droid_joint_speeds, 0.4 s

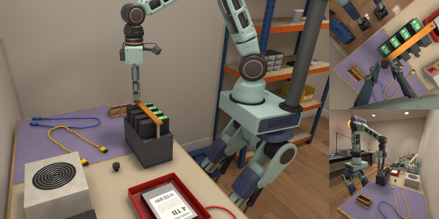R joints 35 23 37 98 -16 65 23, 504 -50 206, -1 -1 -100, 27 96 -1, 34. Torso joints 311. Base. Camera 696 808 569, -30 -84 -44, -94 33 1

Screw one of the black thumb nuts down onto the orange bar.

[0.33, 0.14, 0.48, -0.01, -0.25, 0.08, -1.98, 0.75, -0.002, 0.000, 0.000, 0.000]
